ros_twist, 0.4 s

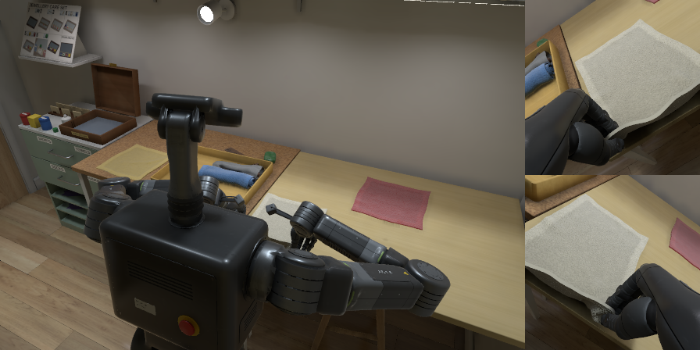R 403 -101 806, -9 17 -98, 99 8 -8, 0, tips 14 36 125, 20 51 126, 4 48 126, -13 47 122, -28 49 109. L 404 91 806, -10 -18 -98, -99 9 8, 0, tips 15 -37 125, 20 -50 126, 4 -49 125, -13 -47 121, -28 -49 110. Base. Camera -392 -356 1602, 77 35 -54, 41 -91 -1

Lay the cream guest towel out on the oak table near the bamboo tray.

right_twist: {linear: {x: 0.032, y: -0.004, z: -0.001}, angular: {x: -0.01, y: 0.33, z: 0.00}}
right_gripper: {position: 0.000}
right_thumb: {thumb_x: 0.000, thumb_y: 0.000, thumb_z: 0.000}
right_index: {index_x: 0.000, index_y: 0.000, index_z: 0.000}
right_middle: {middle_x: 0.000, middle_y: 0.000, middle_z: 0.000}
right_ring: {ring_x: 0.000, ring_y: 0.000, ring_z: 0.000}
right_little: {little_x: 0.000, little_y: 0.000, little_z: 0.000}
left_twist: {linear: {x: 0.035, y: -0.003, z: -0.002}, angular: {x: 0.01, y: 0.32, z: 0.00}}
left_gripper: {position: 0.000}
left_thumb: {thumb_x: 0.000, thumb_y: 0.000, thumb_z: 0.000}
left_index: {index_x: 0.000, index_y: 0.000, index_z: 0.000}
left_middle: {middle_x: 0.000, middle_y: 0.000, middle_z: 0.000}
left_ring: {ring_x: 0.000, ring_y: 0.000, ring_z: 0.000}
left_little: {little_x: 0.000, little_y: 0.000, little_z: 0.000}
cmd_vel: {linear: {x: 0.000, y: 0.000}, angular: {z: 0.000}}
